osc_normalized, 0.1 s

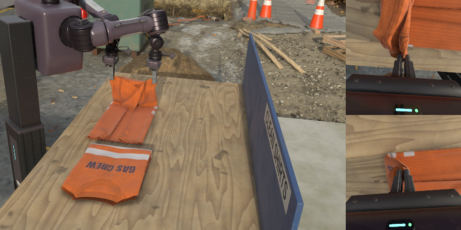R 539 -96 182, 0 0 -100, -75 -67 0, 4. L 391 72 181, 0 0 -100, -74 -67 0, 4. Base. Camera -637 -1516 867, 62 66 -43, 75 -66 5

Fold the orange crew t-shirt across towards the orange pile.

[0.000, -0.004, 0.000, 0.000, 0.000, 0.000, 1.00, 0.000, -0.004, 0.000, 0.000, 0.000, 0.000, 0.89, -0.123, -0.110, 0.000]
